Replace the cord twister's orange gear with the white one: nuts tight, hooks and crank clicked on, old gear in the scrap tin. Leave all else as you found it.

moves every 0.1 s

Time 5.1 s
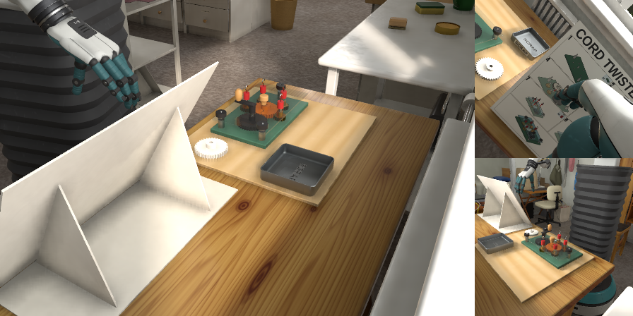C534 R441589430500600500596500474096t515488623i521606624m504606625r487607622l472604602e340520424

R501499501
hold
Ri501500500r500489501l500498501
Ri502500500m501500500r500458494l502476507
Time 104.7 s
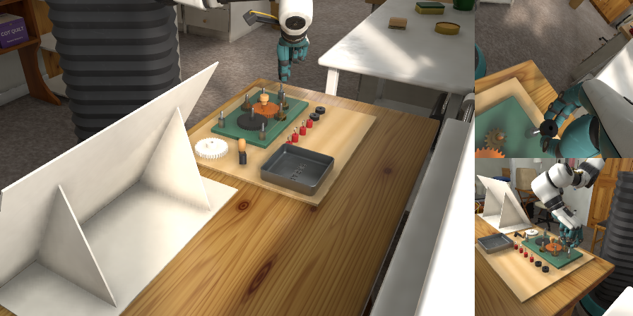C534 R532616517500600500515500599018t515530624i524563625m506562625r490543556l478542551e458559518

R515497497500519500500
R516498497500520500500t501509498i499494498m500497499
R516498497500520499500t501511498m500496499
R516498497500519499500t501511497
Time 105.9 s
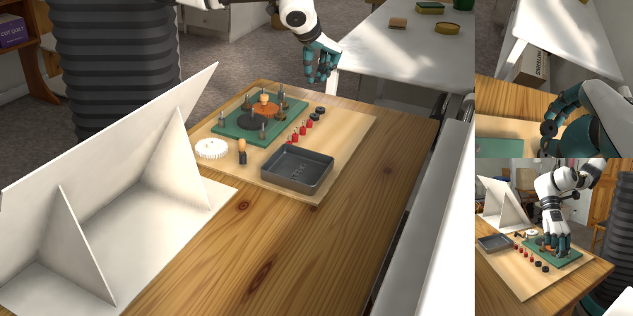C534 R552616513499600500582500557018t515530624i524563626m506562625r490543556l478542551e459560522

R515499498499519499500i499494498
R513501498499519499500t501506498i499496498m500498499
R511507499499516500500m500499500r500500501l501499501
R509517498500510500500t501504499i500497499r500500502l501499502
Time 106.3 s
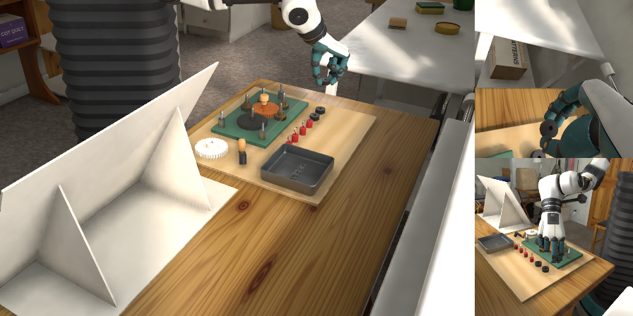C534 R558618511500600500594500534019t515529624i523564625m506563625r490543556l478542551e462561526

R505527499500504500500t501508498i499494499m500497499r500499502
R502533500t501515496i499491498m500494498
R500529501t502521493i498488496m500491496
R499521501499500499500t502519494i498490497m500493497r500501499l500500499
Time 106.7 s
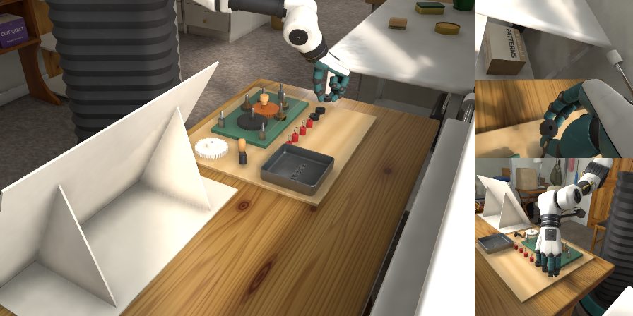C534 R560630511499600501595501531017t515530624i524563625m506562625r490542558l479541553e468558530

R499511500t502515495i499491497m500494497r500501498l500501498
R498504501t501509498i499494498m500497499
Rm500498499
hold
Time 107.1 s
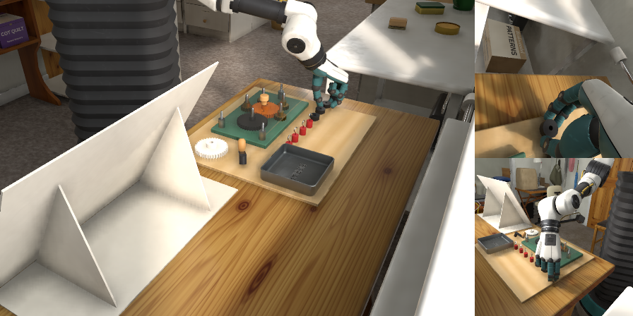C534 R560633511500600500595500531018t515530624i524563625m506562625r490543557l478542551e469557530

hold
R499499501500501500500t500505499i500497499m500499500
Rt500499500i500499500m500499500
Rt500498500i500502500m500502500
R498496501t500496500i500504500m500504500
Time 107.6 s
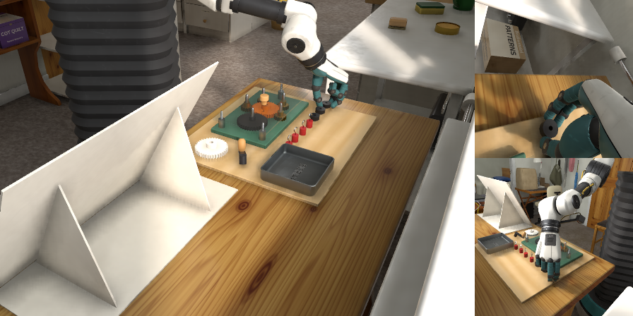C534 R560633511500600500595500530020t515528624i524564625m506563625r490543556l478542551e469557531

R498482501500504500500t500493500i500508500m500509500r500499502l500499501
R499466501500509500500i500506500r500499504l500500503
R496455500500514500500t500497500l500499504
R491452499500517500500r500497504l501497504
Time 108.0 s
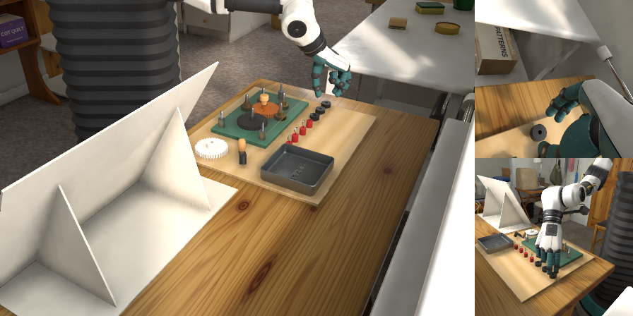C534 R560623511500600500598500520035t515522624i524571625m506571625r490542560l478541554e462562530

R479457494500520500500r500498504l501498504
R466466489500520500500l501499504
R456473486500520500500r500500502
R453475485500520500500r500500502
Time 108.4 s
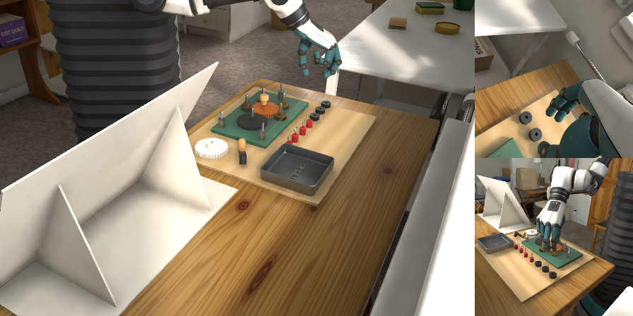C534 R548609507501600500600499492035t514522624i524571625m506572625r490539564l479539559e446568524

R452475485500520501500l500500501
R453476485500520501500r500501501
R453476485500520501500r500501501
R454477485500519501500
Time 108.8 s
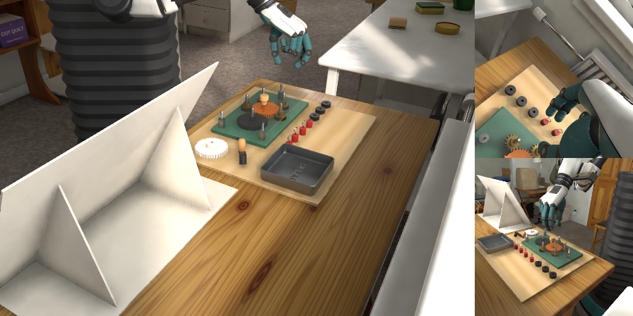C534 R529599500501600500594499465035t514522624i524571625m506572625r490540566l479539560e427567513

R463481488500515501500
R474486492500511501500
R487492496500506501500
hold
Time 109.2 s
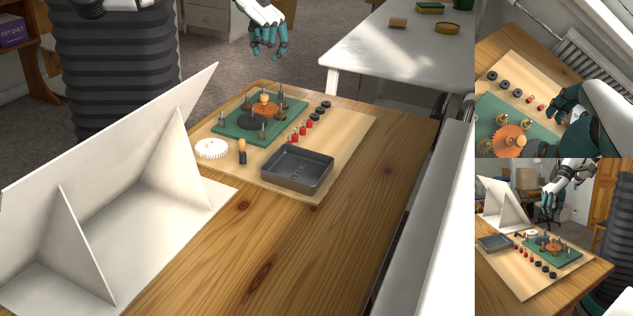C534 R518594497500600500587500450035t514522624i524571625m506572625r490540566l479539560e417561502

hold
hold
R500499501
R500500501
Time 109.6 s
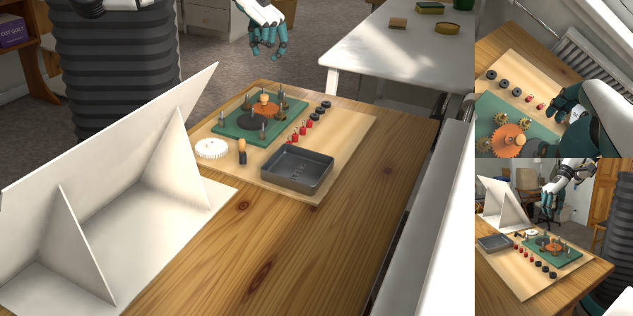C534 R518594496500600500587500450035t514522624i524571625m506572625r490540566l479539560e417561502

R499506501e499503496
R500514501e499512495
R500524501e499520495
R501527501e499523497
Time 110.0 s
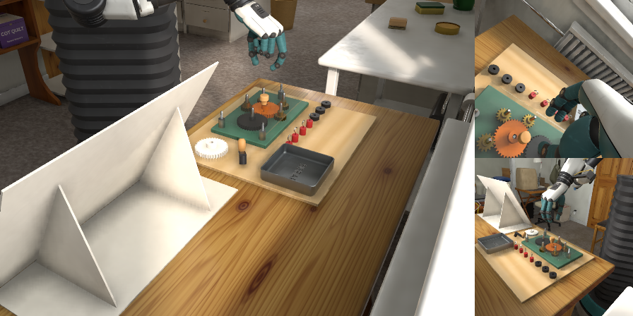C534 R518601496500600500587500450035t514522624i524571625m506572625r490540566l479539560e417566502

R500526501500500500500e499522497
R500523501e499519496
R500520501e500518494
R500518501e500516493
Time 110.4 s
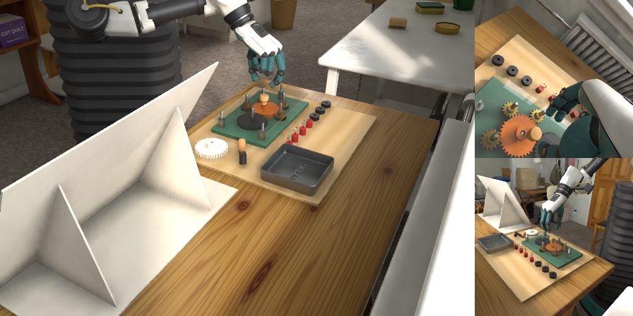C534 R518611496500600500587500450035t514522624i524571625m506572625r490540566l479539560e417575501

R500514501e500513490
Re500506489
hold
hold
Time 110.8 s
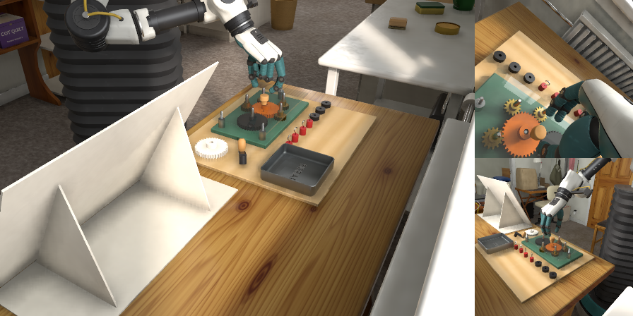C534 R518614496500600500587500450035t514522624i524571625m506572625r490540566l479539560e417579498

R500499502
hold
hold
R500511501t501503500i500499500m500499500
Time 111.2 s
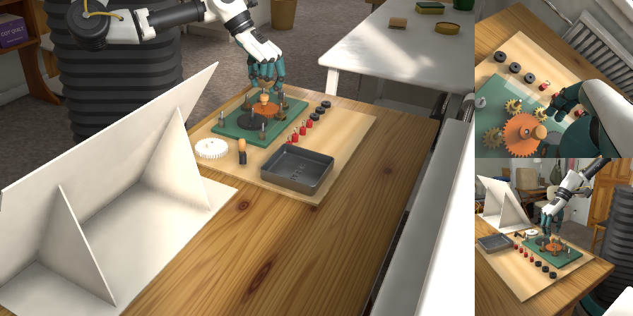C534 R518614496500600500587500450035t515522624i524571625m506572625r490540566l479539560e417579499

R500521502t501511498i499495499m500495499r500500498l500500499
R500523502t501507499i499497500m500497500r499500500
R500516502500501499500t500498500i500500501m500500501l501500500
R500509501m500502501r500500501l500500501
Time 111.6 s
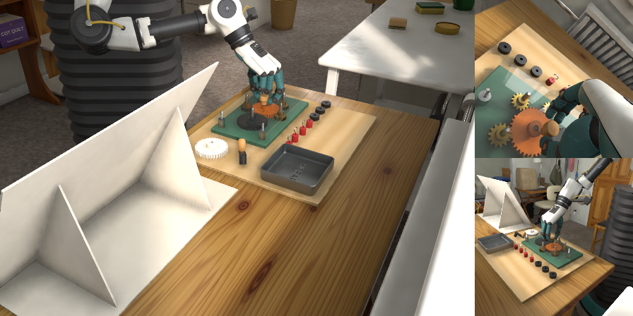C534 R518623497500600500586500449028t515527624i523569626m506569625r490540566l479539559e416584505

hold
hold
hold
Rt500509501i500493500m500495500
hold
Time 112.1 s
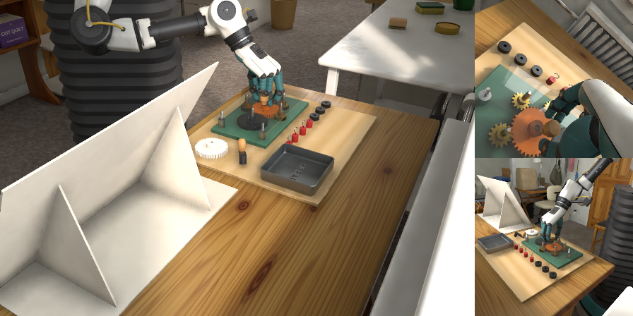C534 R518623497500600500586500449024t515528625i524566626m506568626r490540566l478539560e416584506

Rt500505500i500492499m500494500
Rt500501499m500494499
Rt500507498i499496499m500497499
Rt502518494i499492497m500495497r500500498l501500498
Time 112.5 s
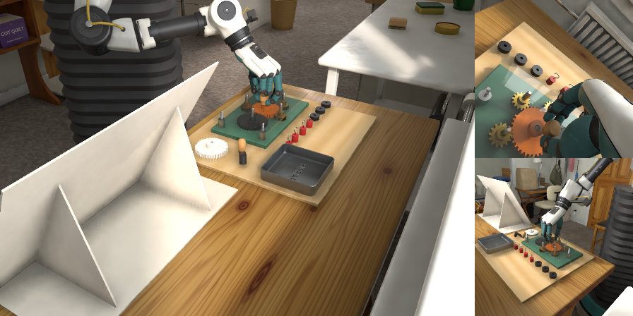C534 R518623497500600500586500449016t515531624i524561625m506563625r490540566l478539560e416584506

Rt503529489i498488495m499491495r500500497l501500497
Rt504532486i498484494m499487494r500500497
R500495501m499486494r500500497l501500497
R500489501r500500497
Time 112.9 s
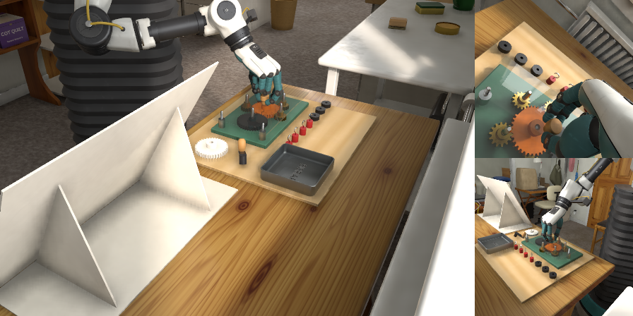C534 R518623497500600500586500449012t516535624i525560625m506563624r490540562l479539556e416584506

R500485501t503529487r500500497l500500498
R501484501r500500497l500500498
R501484501
R501482501498500501500t503528488i496486495r500501497l500501498
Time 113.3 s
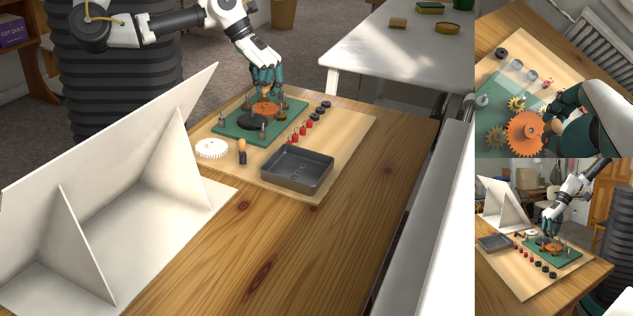C534 R518617497500600500586500449011t515535624i525559625m505563625r490540559l479539554e417582502

R505483499497499502500t503525489i496487495m500487494l500501498
R515487495497499502500t502523491i496488496m500488495
R525492491t503521492i497489496m500489495r499501499l500501499
R533496488t503520492
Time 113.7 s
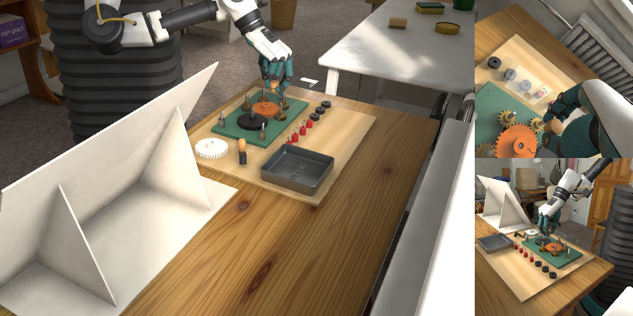C534 R525613494498600497586500450012t515535624i524560625m505563625r490541557l478541552e424583504

R537498486t503519493i498490496m500490496r500501499l500501499
R538499486t502518493r500502499l500501499
R539499486t502519493
R538498485t503521492i498489496
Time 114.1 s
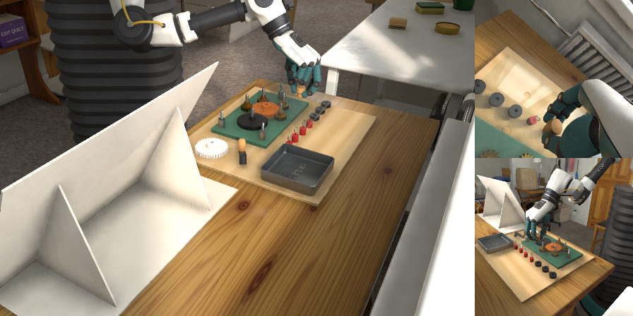C534 R540614488498600497587501450012t515535624i524560625m505563625r490543556l478542551e441585511

R538498485t503523491i498488496m500488495
R538498485t503524490i497487495
R538498485
R537497485t503523491
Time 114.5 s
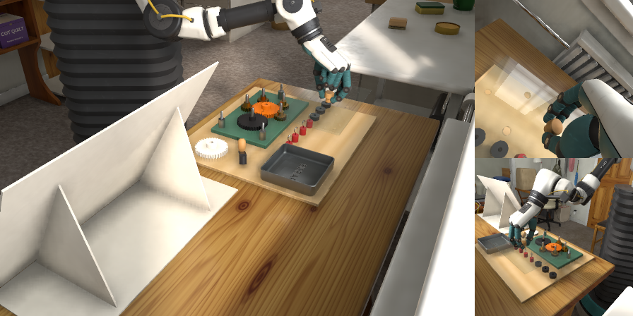C534 R556614482497600498587501450012t515535624i524560625m505563625r490543556l478542551e458581517

R535500486
R531504488
R522509492
R511511495
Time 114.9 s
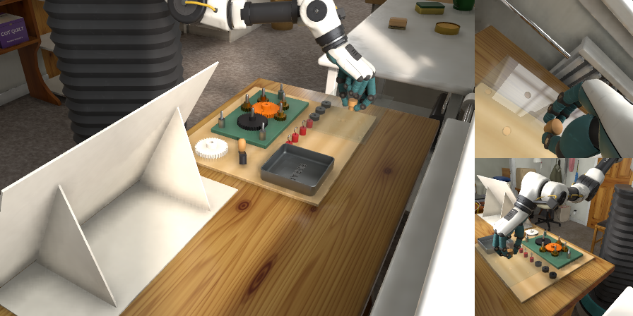C534 R568617477497600498587501450012t514535624i523560625m505563625r490543556l478542551e473572522

R502510499
hold
hold
hold
hold
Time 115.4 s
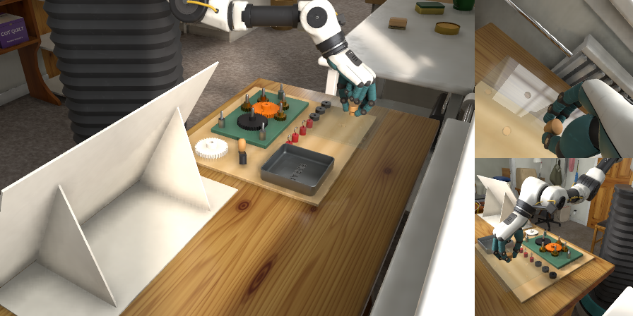C534 R568619477498600497586500450012t514535624i523560625m505563625r490543556l478542551e474572523

R499498501
hold
R499500501499501500500
R498506503
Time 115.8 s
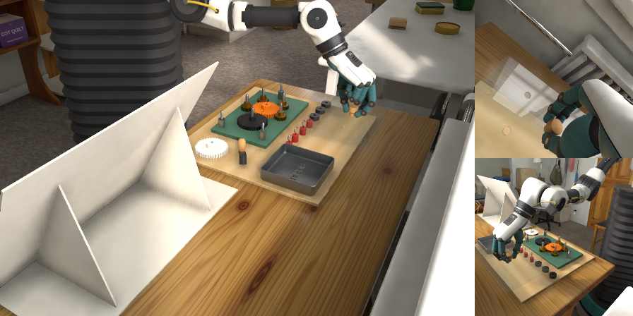C534 R568620477498600496586500449012t514535624i523560625m505563625r490543556l478542551e474572523

R498513504500501500500
R498518503
R499517501
R499514501
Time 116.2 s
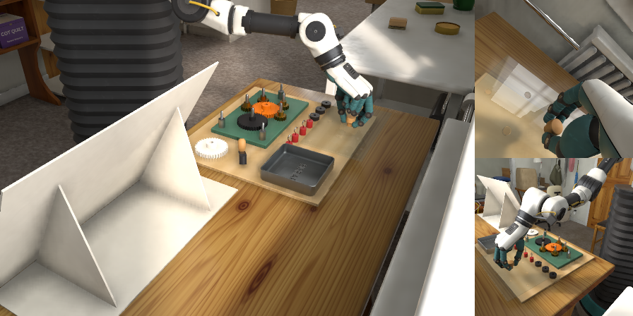C534 R568628477498600497586500449012t514535624i523560625m505563625r490543556l478542551e475572524

R499511501
R498508501
R498505501
Rt503522492i498488496
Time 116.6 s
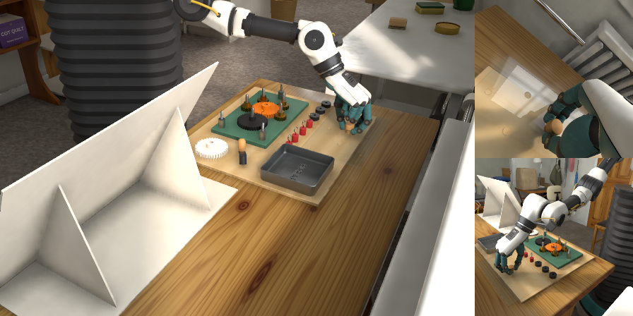C534 R568632477498600497586500449012t514535624i523560625m505563625r490543556l478542551e476572525

hold
hold
R499499501t502517494i498491497m500491496
Rt501506498i499497499m500497499
Rt500499500i500501500m500501500
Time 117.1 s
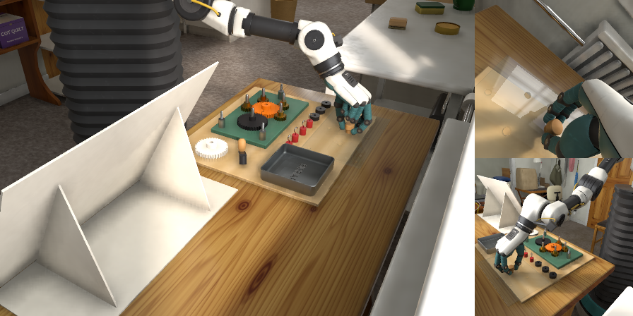C534 R568632477498600497586500449014t514533624i524560625m505564625r490543556l478542551e476571525

R499497501t500497500i500504500m500503500
R498488501t500496500i500505500m500505500
R498477501t500491500i500509500m500508500r500498504l500498504
R498473501m501506500r500499504l500499503
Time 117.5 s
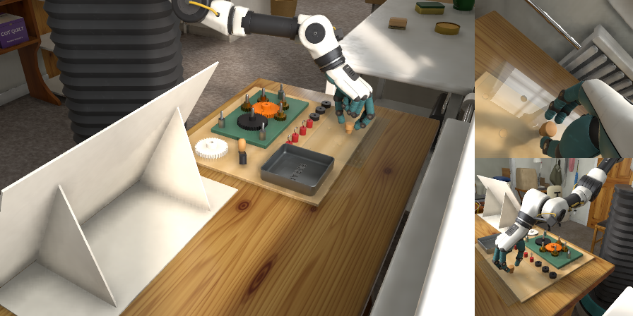C534 R568627477498600497586500449028t514527624i524568625m505571625r490542558l478541553e475572525

R499478501t501495500i500504500m501501500r500498507l501498506
R499486501r500500504l501500503
Rr500500503l500500503
Rr500500502l500500502
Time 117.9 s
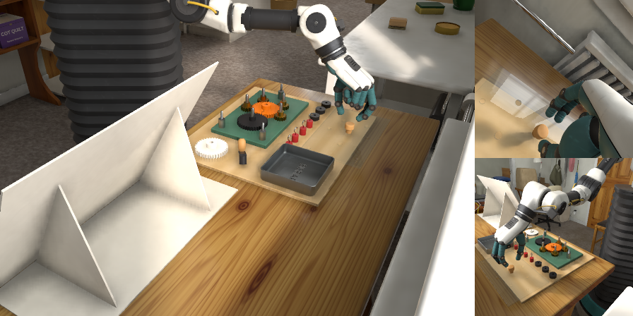C534 R568623477498600497586500449032t515524624i524570625m506570625r490541563l478540557e474572524

Rr500500502
hold
Rr500499501l501500501
Rr500499501
R498497501r500499501
Rl500499501
hold
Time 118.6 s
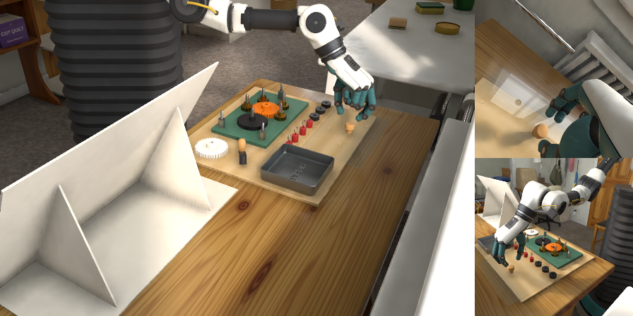C534 R567623477498600497586500449032t515524624i524570625m506570625r490540566l479539560e474573523

hold
Rt500499501i500502501m500499500
Rt500492502i499511502m499492496
Rt500479502i496523502m499477477
Rt500471499i494529498m499477462
Rt500473497i494523496m502486462
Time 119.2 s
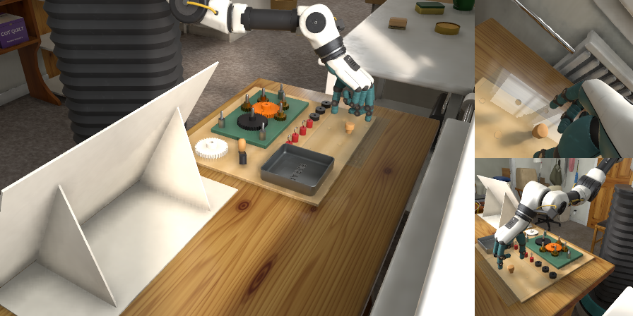C534 R568623477498600497586500449052t515504626i520593627m505548601r490540566l479539560e474573523

Ri495512497m501497477
Ri497505498m500498490
Rm500499494
hold
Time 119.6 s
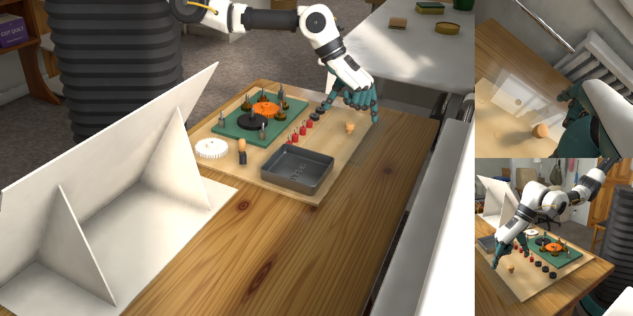C534 R568623477498600497586500449072t515488623i515606624m506543577r490540566l479539560e474573523

R498497501t500508502i500492502
R495489503500504500500t500516501i500482498
R491480504500508500500t500515500i500483497
R484481508500510500500t500511496i500487489
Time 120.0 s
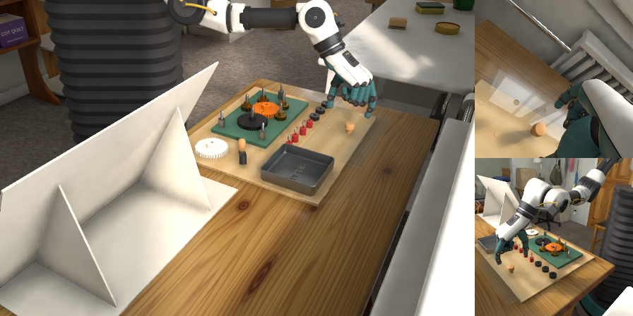C534 R566619478498600497583500444049t515502624i515588623m506544575r490540566l479539560e472574523

R476490511501510499500t500509490i501488485
R472497512501510500500t500511484i501489488
R472499512500509500500t501509486i502490494
R473499512500509500500t501510492i500498499
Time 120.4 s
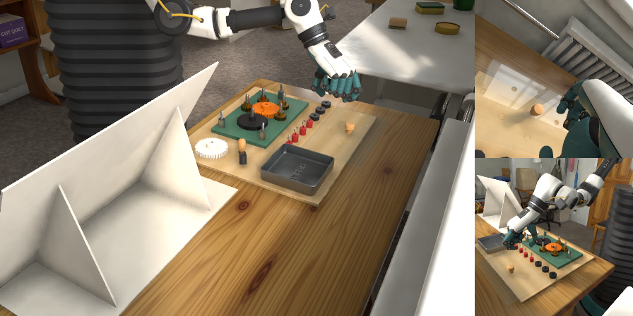C534 R556617482498600498575500434029t516515609i516574608m506544575r490540566l479539560e462581523

R472500513501509500500t500505499i500497499
R473499513501509500500t501512497i502486495m500500498r500501498l500501498
R473500513501509500500t500503499i500497500m501500500r500501500l500501500
R473500513500509500500r500500501
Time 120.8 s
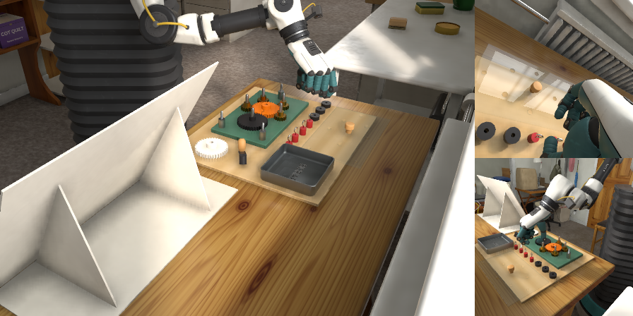C534 R546618487499600499566500425014t517526606i518564606m506543573r490541565l478539559e453587523

R472500513500509500500i499503501m500500501l500500501
R472499513500508500500t501500500i500502500
R472500513501508500500i500501500
R472500512501509500500
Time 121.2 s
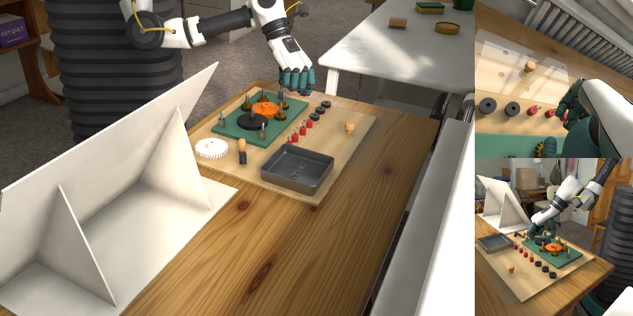C534 R535618492499600499556499417018t517524606i517569607m506543574r490540566l478539560e443591524

R473500512501509500500
R473499513500509500500
R473499513500509500500
R476500511500508500500
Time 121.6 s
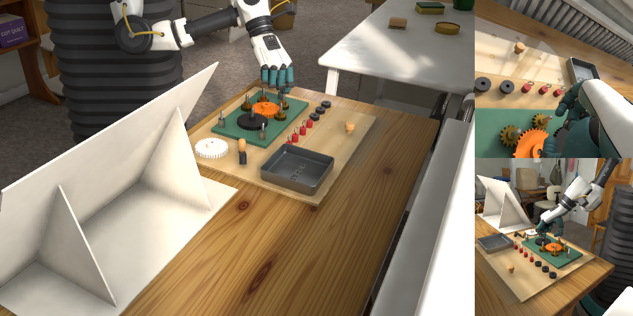C534 R524619497500600500545500411018t517524606i517570607m506543574r490540566l478539560e436594526

R481499509500506500500
R489499506
hold
hold
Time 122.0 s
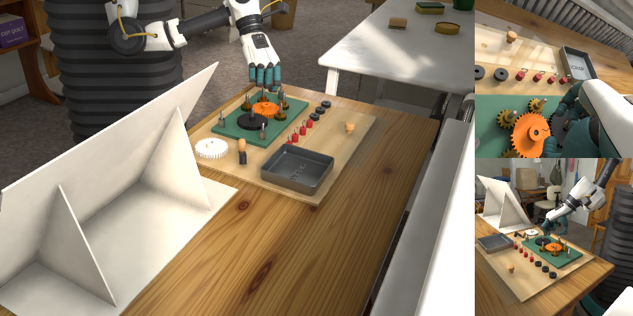C534 R519619499500600500540500408018t517524606i517570607m506543574r490540566l478539560e432595528

hold
hold
hold
R500499501
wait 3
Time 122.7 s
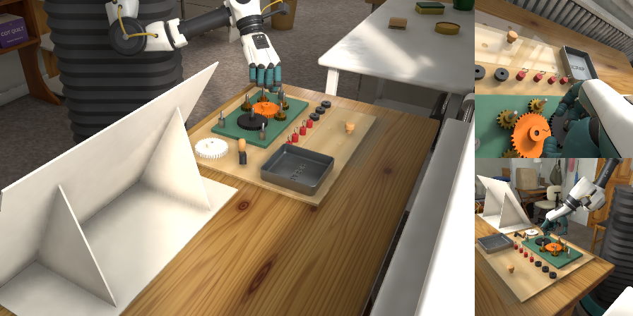C534 R519619499500600500540500409018t517524606i517570607m506543574r490540566l478539560e432595528

R500510501
R500521501
R499527501
R500525501
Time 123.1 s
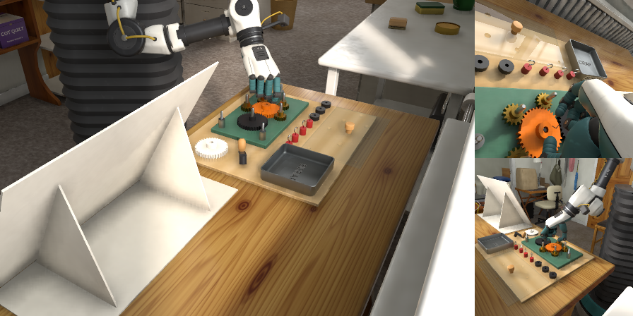C534 R519627499500600500540500409018t517524606i517570607m506543574r490540566l478539560e431596530

R500521501
R500515501
R499507500
hold
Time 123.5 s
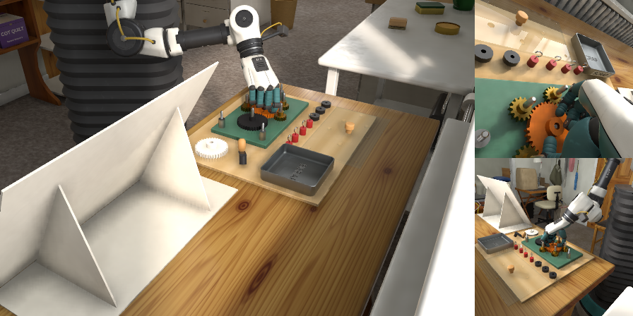C534 R519633499500600500540500409017t517524606i517569607m506543574r490540566l478539560e430597531

R499500501
Rt499499501
hold
Rt500504500i500496501
hold
Ri500496501
Rt500503500i500495500
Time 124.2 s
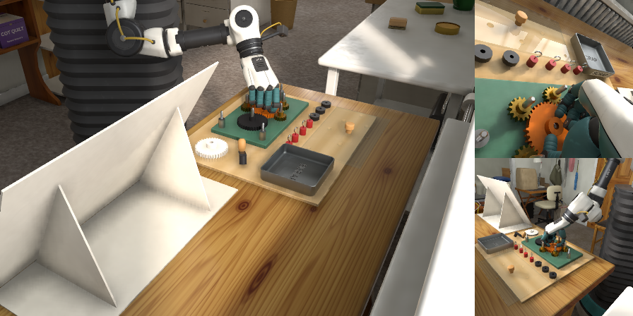C534 R519633499500600499540499409013t517527606i517567607m506543574r490540566l478539560e429597531

Rt500498500
Rt500503498i501495498r500500499
R500500502501500500500t501516493i503485492m500500497r500500497l501500498
Rt503527486i505477484
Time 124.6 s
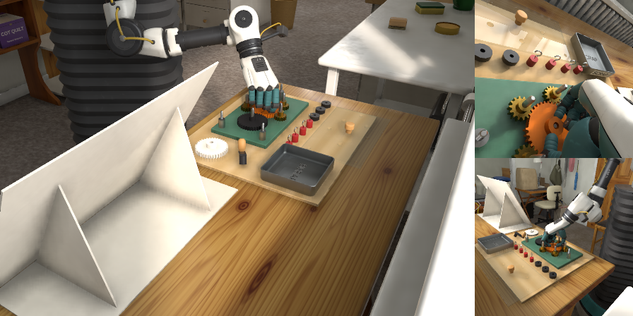C534 R519633499500600500540500408010t517529605i518563606m506543573r490540565l479539559e429597531

R500496501t504529484i506475482m500500497r500500497l501500497
R500491501t504530482i506472481m500500497r500500497
R501485501t504529482i506473481m500500497r500500497l501500498
R501482501t503524485i506475484m500500497r500500497l500500498
